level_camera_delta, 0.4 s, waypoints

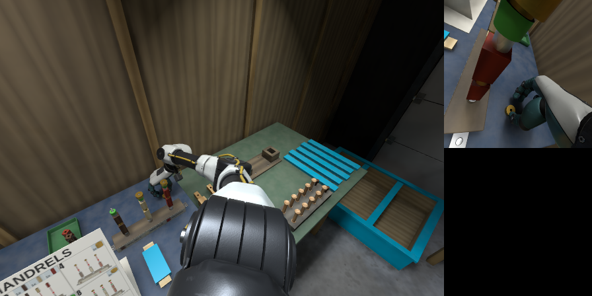R -263 720 551, 0 100 -1, -97 0 -23, 30, tips 15 25 124, 24 70 125, 6 70 125, -10 40 66, -21 39 59. Base. Head -79 40. Camera 1558, 0 64 77, 100 0 0

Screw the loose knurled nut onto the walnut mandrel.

R504505504501501500502t500499500i500501500m500501500r500500499l500500500 B500500500 E501500
